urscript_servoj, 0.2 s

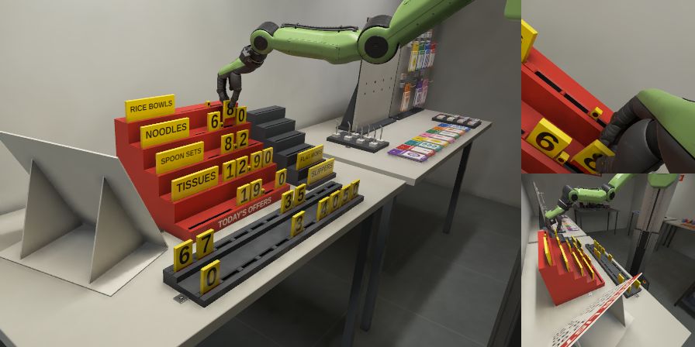R joints 39 23 51 -54 20, 659 -446 261, 0 -11 -99, 86 -51 6, 3, tips 15 38 124, 24 57 125, 6 56 126, -10 43 56. Torso joints 933. Base. Camera 443 759 526, 9 -93 -36, -99 -12 7
servoj([0.6745, 0.4063, 0.8816, -0.9506, 0.3558])
rq_move(246)
set_thumb([0.015, 0.038, 0.124])
set_index([0.024, 0.057, 0.125])
set_middle([0.006, 0.056, 0.126])
set_ring([-0.010, 0.043, 0.056])
set_torso([0.933])
set_base([0.000, 0.000, 0.0000])

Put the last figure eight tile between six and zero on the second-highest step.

servoj([0.6541, 0.4036, 0.8901, -0.9186, 0.3331])
rq_move(255)
set_thumb([0.017, 0.052, 0.120])
set_index([0.023, 0.051, 0.123])
set_middle([0.006, 0.048, 0.122])
set_base([0.000, 0.000, -0.0002])
